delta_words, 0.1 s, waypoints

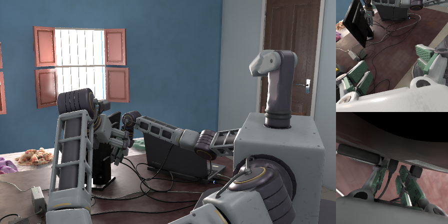R -254 556 1598, -37 92 15, 27 -5 96, 32. L -177 294 941, 15 67 72, 99 -4 -16, 112. Camera 668, 0 19 98, 100 -1 0

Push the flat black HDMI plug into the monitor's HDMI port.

R right 3 up 10 near 5 tipleft 1 open 1 L right 0 tipaway 0
